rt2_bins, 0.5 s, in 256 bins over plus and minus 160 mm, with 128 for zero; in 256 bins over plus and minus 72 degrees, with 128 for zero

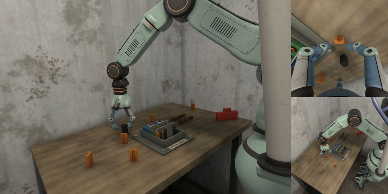R 481 251 86, -1 0 -100, 96 28 -1, 100, tips 0 -32 147, 26 15 146, -97 56 127. Base. Camera -186 625 397, 77 -59 -24, -62 -78 -6

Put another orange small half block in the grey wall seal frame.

0 127 129 112 128 128 128 76 128 128 128 128 128 128 128 128 128 128 128 128
